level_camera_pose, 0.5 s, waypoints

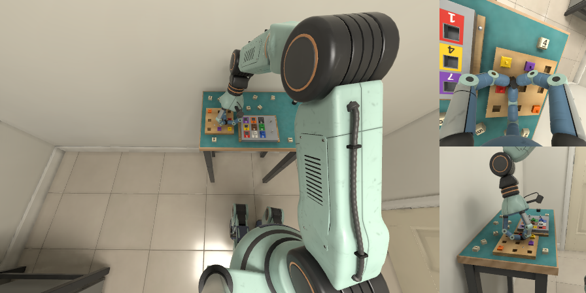R 25 609 390, -20 94 -29, -95 -12 30, 14, tips 0 -15 133, 13 8 133, -13 8 133. Base. Camera 1429, 0 91 41, 100 0 0
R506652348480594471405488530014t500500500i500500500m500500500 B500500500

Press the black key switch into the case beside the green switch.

R506652348480594471405488530000t500503497i494497496m504497496
